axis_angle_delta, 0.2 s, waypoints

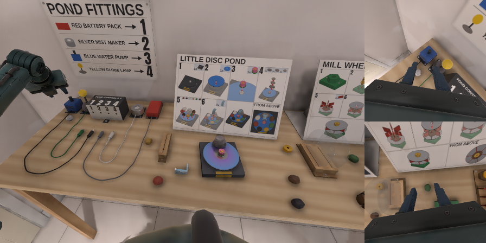R 501 -549 120, 49 7 -87, 15 -99 1, 45. L 602 574 140, 51 38 -77, 60 -80 0, 40. Base. Camera 113 10 467, 75 9 -66, 12 -99 0

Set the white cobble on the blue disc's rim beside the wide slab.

right position: 0.0 0.0 0.0
left position: -0.6 1.4 -1.2; rotation: -0.05 0.38 0.92 2.4
